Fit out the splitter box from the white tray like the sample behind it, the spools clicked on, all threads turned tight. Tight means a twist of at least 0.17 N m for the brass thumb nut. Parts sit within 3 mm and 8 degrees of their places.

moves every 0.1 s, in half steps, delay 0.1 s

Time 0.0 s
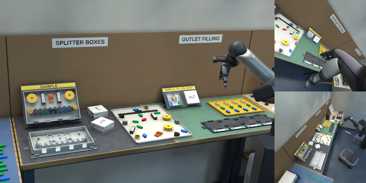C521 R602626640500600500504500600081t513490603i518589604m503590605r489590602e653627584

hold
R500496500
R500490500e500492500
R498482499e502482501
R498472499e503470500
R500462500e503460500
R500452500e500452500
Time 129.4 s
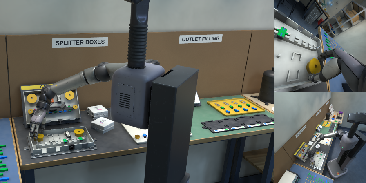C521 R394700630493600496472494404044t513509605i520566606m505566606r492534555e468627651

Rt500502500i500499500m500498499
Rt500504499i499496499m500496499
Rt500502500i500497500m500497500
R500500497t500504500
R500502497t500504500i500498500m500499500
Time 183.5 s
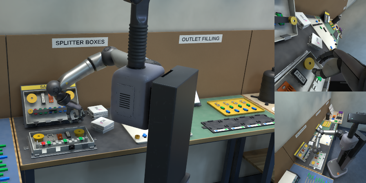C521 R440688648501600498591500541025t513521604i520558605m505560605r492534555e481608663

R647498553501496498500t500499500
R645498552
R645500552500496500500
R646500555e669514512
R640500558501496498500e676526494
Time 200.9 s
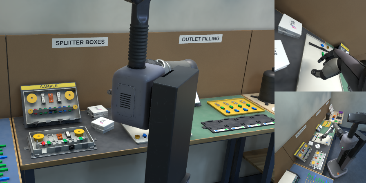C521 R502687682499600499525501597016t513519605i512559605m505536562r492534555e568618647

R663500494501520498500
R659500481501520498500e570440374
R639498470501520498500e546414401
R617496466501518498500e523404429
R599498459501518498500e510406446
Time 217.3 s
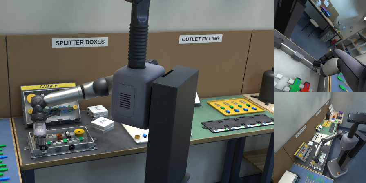C521 R408701599507600495518494402006t514528604i513554605m505537553r492536547e467642640

Rt499498500i500501500
Rt500496500i500505500
Rt500493500i500506500m500500501r500500501
Rt500494500i500504500m500499505r500499504
Rt500495500m500498506r500498505
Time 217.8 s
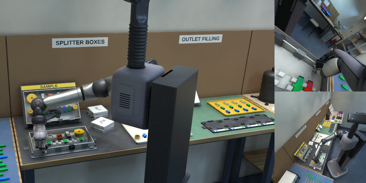C521 R408704599507600495518494402010t513524604i513557605m505537553r492536547e467643640

Rm500499506r500498506
R501486498m500500505r500499505
R501464498
R515438507500498500500r500500502
R539416518500494500500m500501501e534478553
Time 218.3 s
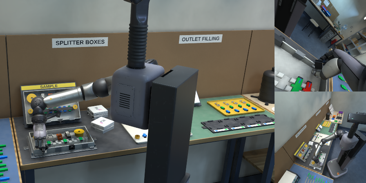C521 R408701599507600495518494402015t513520604i513559605m505536561r492534554e467641642

R573420533500488500500t500504500i500497500r500500501
R606442546499482502500
R629468557499480502500i500497500m500500501
R641486561497478500500t500503500i500497500
R645494562500476500500t500503500i500497500
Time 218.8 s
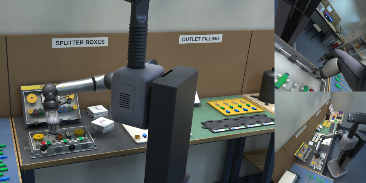C521 R426688608506600495527494404010t513523604i513556605m505537562r492534556e485637659

R645498562500476500500i500497500
R645500562500476500500t500503500i500497500e625470546
R645500562499476502500i500497500e628466535
R644500564499476502500t500503500i500497500e628458525
R644500564500478500500t500503500i500496500
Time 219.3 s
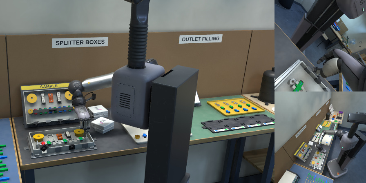C521 R457687622505600496544494410004t513527604i513552605m505537563r492534556e512630668

R640500565500478500500i500496500
R639500570500476500500t499503500i500496500
R634498576500476500500t499500500i500499500
R632498582502476501500t500505499i501495498m500500499r500500499
R630498584502478501500t500499500i500499500m500500499r500501500
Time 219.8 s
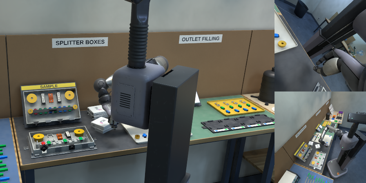C521 R487688637504600497558495419000t513530604i513547605m505537563r492534556e537615667

R631498579502478501500t501504499i501495499r500500499
R636498570500478500500t501507498i501493498m500500497r500500498e576420459
R642498562502478501500t500500501i500501501m500500501r500500501
R646498555502478501500t500501500i500499500m500500501r500500501
R647498546502478501500t499498501i499503501
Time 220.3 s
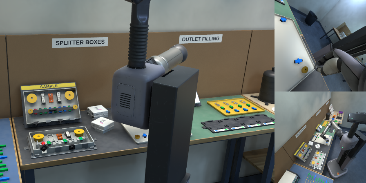C521 R516688653503600498570497429000t513533604i514545605m505537561r492534555e554598658

R648498542502476501500
R648498542502476501500e534434448
R646498548502476501500i500501500e523444455
R644500554500476500500e516456464
R634512556502478501500
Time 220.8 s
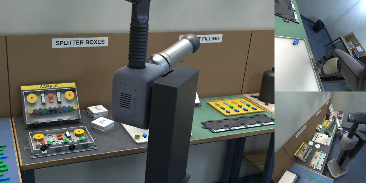C521 R548688663501600499581498442000t512531604i514546605m505537562r492534555e562585647

R621530553502480501500
R594546542502484501500
R560556527
R528548512502494501500
R509532505
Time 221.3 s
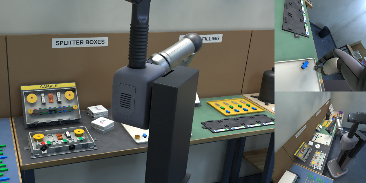C521 R570696672500600499588500452000t512531604i514546605m505537562r492534555e562588649

R502516501
hold
R498502499
hold
hold
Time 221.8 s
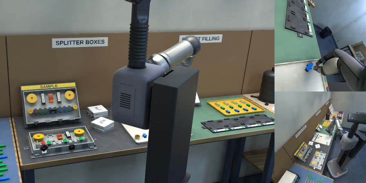C521 R571699673499600500588501453000t512531605i514546605m505537562r492534555e562590650

hold
hold
hold
R494498498
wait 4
R500502503
R501506508
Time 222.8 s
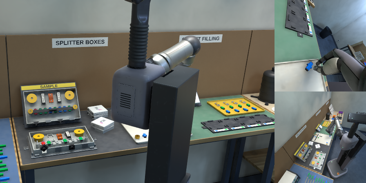C521 R570699673499600500588500453000t512531605i514546605m505537562r492534555e562590650

R501512508
R501518506501498498500
R500522503
R499522502
R497516500500500500500
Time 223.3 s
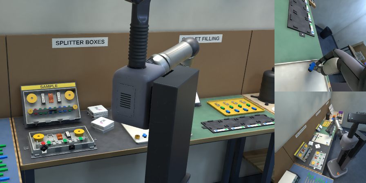C521 R571703674500600500588500453000t512531605i514546605m505537562r492534555e560593652

R498512499
R498508499
R497506498
R491506498
R486504499t501501500
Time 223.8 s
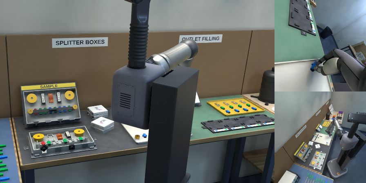C521 R571705674500600500588500453000t512531604i514546605m505537562r492534555e560594653

R480504499
R477504500
R483500499i500502501
R488494498t500493501i499507501
R492490497t499483500i498517500
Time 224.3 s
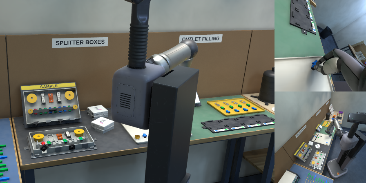C521 R568705674500600500588500453000t513533604i514546605m505537562r492534555e560595653

R495484496t499477500i498527499
R495478493i499519499e502486494
R495476493t500490500i500509500e499480494
R493476492i501500500e501482493
R497480495
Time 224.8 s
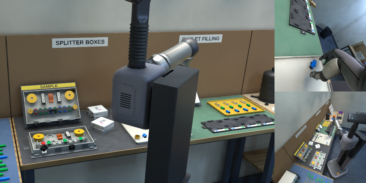C521 R567701673500600500588500453031t512510605i512570605m505537562r492534555e560591652

R497486495
hold
hold
hold
hold
R507504501500496500500t500503500i500498500
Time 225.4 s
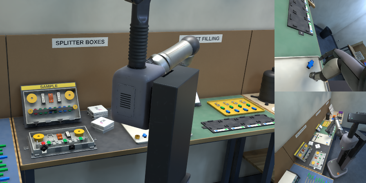C521 R567699673500600500588500453031t512510605i513569605m505537562r492534555e561590651

R513508503500494500500t500507499i500493500m500500499r500500499
R516518502500494500500t500502500i500498500m499500500r500499500
R512526502t500507499i500493499m500500499r500500499
R504532501500496500500t500499500i500501500m500500501r500500501
R500532500
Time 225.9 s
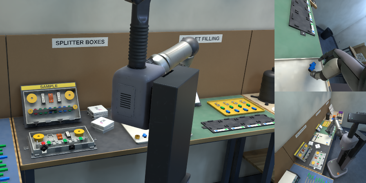C521 R569703673500600500590500456022t512515604i513563605m505537562r492534555e560592652

R498524499
R498516499t500504500i500496500
R498508499
hold
Rt500504500i500496500
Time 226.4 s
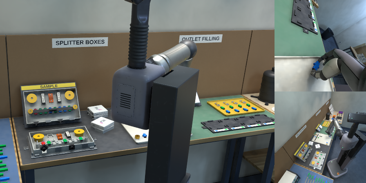C521 R569707673500600500590500457019t513518604i513562605m505537563r492534556e559595654

R498496499t500504500i500496500
R496478499
R492452497500502500500m500500499r500500499
R473422489500504500500t501508498i501492498m500500497r500500498
R445404479500510500500t501512497i501488497r500500497
R409412466500514500500m500500497e511454470
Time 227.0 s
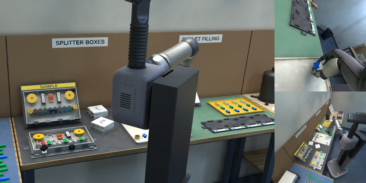C521 R568701673500600500590500456017t513519605i513561605m505537561r492534555e561591651

R380432458500518500500t501513497i502487497m500500497r500500498e500478490
R362460451498522499500r500500498e489506514
R353480450498524499500m500500497r500500498e479530532
R350492447498524499500r500500498
R348498447500524500500
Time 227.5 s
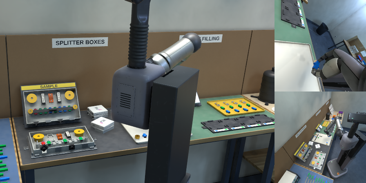C521 R541688663500600500582500443016t513520604i513560605m505537557r492534551e560589651

R348500447500524500500i501488497m500500498r500500498
R347500445500526500500
R348498443500526500500
R348498443500524500500m500501498r500501498
R350498444500524500500
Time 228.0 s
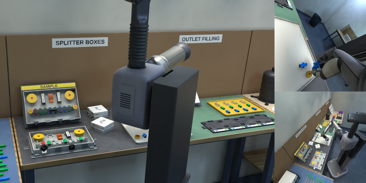C521 R509688652500600500570500429016t513520604i513560605m505537554r492534549e549606663

R350498444499524502500
R350498444499526502500
R350498444500526500500r500501499
R350498444500526500500e386572511
R350498444502524501500e382570500
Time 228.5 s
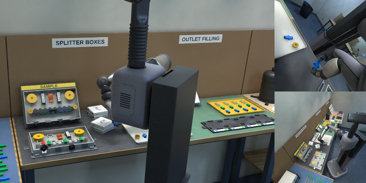C521 R476687641501600500556499417016t513520604i513560605m505538553r492535547e526622669

R350500444500524503500
R353504444500524503500
R363522450500522500500
R384542456500520500500
R420556469
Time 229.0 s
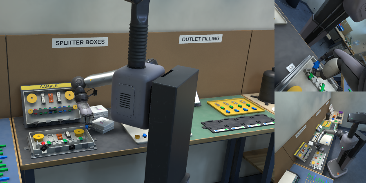C521 R445689630501600500541499409016t513520604i513560605m505538553r492536547e500634666

R455556482500508503500
R483544492
R497526498
R501512498
hold
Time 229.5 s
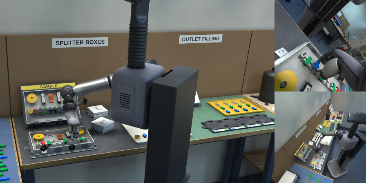C521 R437699628500600500537500407016t513520604i513560605m505538553r492536547e495637663

R500502497
hold
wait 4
R502498497
hold
hold
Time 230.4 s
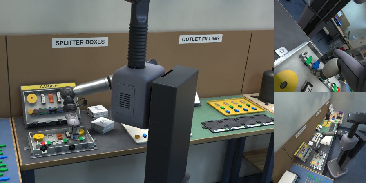C521 R437699627500600500537500407016t513520604i513560605m505538553r492536547e495637663

hold
R501502498502500497500
R501506498502500494500
R501508498
R501506498
R500504500
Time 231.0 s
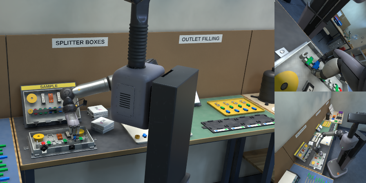C521 R438701627502600500537500407016t513520604i513560605m505538553r492536547e494638662

R499502502
R498500499
R498500496
R499500494
R502500494
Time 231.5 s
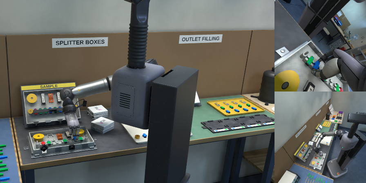C521 R437701628502600500537500407016t513520604i513560605m505538553r492536547e494638662

R502500497
R503500500
hold
R499500502
R498500499
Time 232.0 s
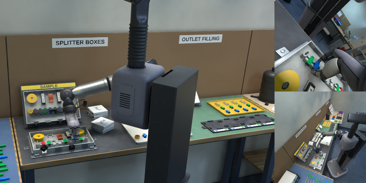C521 R438701628502600500537500407016t513520604i513560605m505538553r492536547e494638662

R498500496t503513497
hold
R502500494
R502500497
R501502498
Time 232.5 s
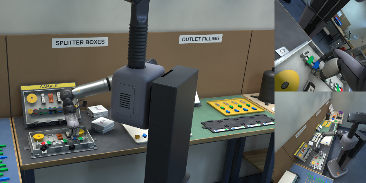C521 R437702627502600500537500407016t514520604i513560605m505538553r492536547e494638662

hold
hold
hold
R501502498t501513497
R501504498t500510498i500491499
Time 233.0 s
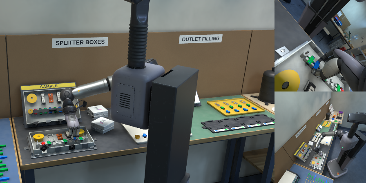C521 R437702627502600500537500407016t514520604i513560605m505538553r492536547e494638662

R501506498t500503500i500497500
Rt500499500i500501500
R500502497t501498500i501502500
Rt501497500i501503500
Rt501496500i501503500
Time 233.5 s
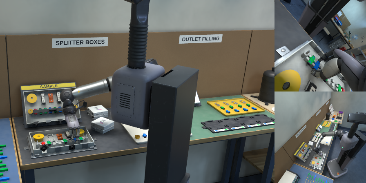C521 R438703627502600500537500407020t514517605i513562605m505538553r492536547e494639662

Rt500497500i500502500
Rt499497500m500499504r500499504
Ri499501500m500500505r500498505
R501486498m500500505r500498506
R501464498m500500505r500499505e508494506
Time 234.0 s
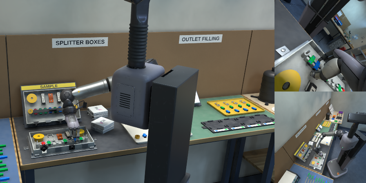C521 R438703627502600500537500407025t513514605i513565605m505537557r492534551e494638662

R516440505i500501500m500500504r500500504
R543422514500502500500m500499504
R577424526500506500500t500496500i500504500
R611444537500508500500
R632468544500510500500
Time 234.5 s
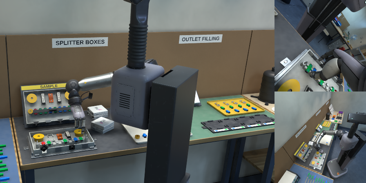C521 R448689632502600501534500406028t513511605i513568605m505536562r492534555e507631668

R642486547500512500500
R646494548500512500500
R646498548500512500500
R646498548500510500500
R647500550500510500500
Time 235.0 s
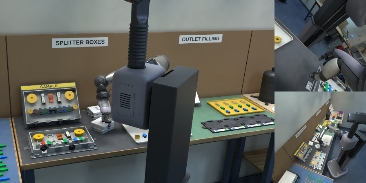C521 R479688642501600501526500404030t513510605i513569605m505536562r492534555e537615668

R647498550500512500500e597404455
R645500549500512500500e587404449
R636512547500512500500
R622532543500510500500
R596548533
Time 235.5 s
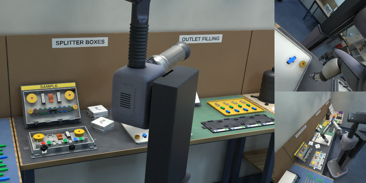C521 R509690652500600500518500402030t513510605i513569605m505536562r492534555e554598658

R562556521500504500500
R532548511
R510532503
R503516500
R498508499
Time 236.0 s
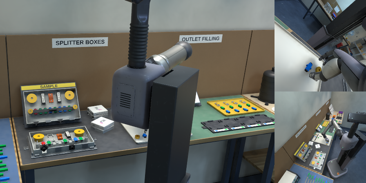C521 R518699655500600500516500401030t513510605i513569605m505536562r492534555e554599658

hold
hold
hold
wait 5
R500502500
R504508501
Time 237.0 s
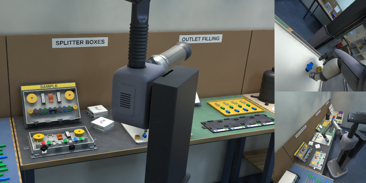C521 R518699655500600500516500401030t513510605i513569605m505536562r492534555e554599659

R506518502
R504526501
R503530500
R501530498t500505500i500496500
R498524499t500506500i500495500
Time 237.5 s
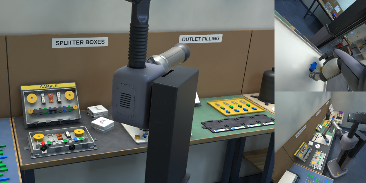C521 R519705656500600500516500401029t513510605i513568605m505536562r492534555e552602660

R498516499i500495500
R498508499t500505500i500495500
Rt500504500i500495500
Rt500504500i500495500
R498496499t500504500i500495500
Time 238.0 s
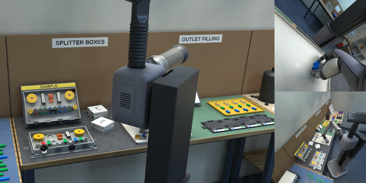C521 R519707656500600500516500401018t513517605i513561605m505536562r492534555e551604661

R498478499t500501500i500498500
R494454498t500506499i501494499m500500499r500500499
R476426491500498500500t500511497i501489497m500500497r500500497
R454410481500496500500t500513497i501487497e515466484
R420414469500494500500t501514497i502486497m500500497
